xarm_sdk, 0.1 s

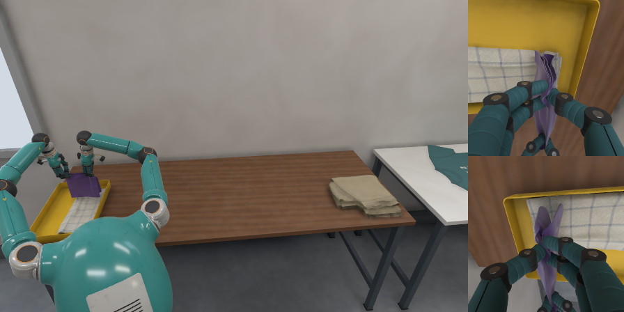R 606 -56 978, 23 8 -97, -87 46 -17, 0, tips 0 -8 145, 12 4 146, -12 3 147. L 653 49 980, 9 -23 -97, 90 -40 18, 0, tips 0 8 145, 12 -6 145, -12 -5 147. Base. Camera -899 2 1877, 72 -45 -52, -53 -85 0
right.set_servo_cartesian([605.6, -55.6, 978.0, -170.1, 10.2, -116.3])
right.set_gripper_position(0)
right.move_thumb(0.0, -7.8, 145.3)
right.move_index(11.5, 4.0, 145.9)
right.move_middle(-11.5, 3.3, 147.4)
left.set_servo_cartesian([652.8, 49.2, 979.9, 169.7, 9.9, 64.0])
left.set_gripper_position(0)
left.move_thumb(0.0, 7.9, 145.2)
left.move_index(11.5, -5.6, 145.3)
left.move_middle(-11.5, -5.1, 147.0)
base.move(0.0, 0.0, 0.0)

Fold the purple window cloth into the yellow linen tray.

right.set_servo_cartesian([604.0, -55.9, 976.3, -169.7, 10.1, -116.3])
right.move_thumb(0.0, 17.6, 130.2)
right.move_index(11.5, -13.9, 135.8)
right.move_middle(-11.5, -19.2, 134.8)
left.set_servo_cartesian([651.6, 50.3, 978.3, 169.3, 10.0, 64.0])
left.move_thumb(0.0, -17.8, 129.5)
left.move_index(11.5, 11.5, 136.5)
left.move_middle(-11.5, 16.9, 134.8)
base.move(-0.1, -0.1, 0.0)
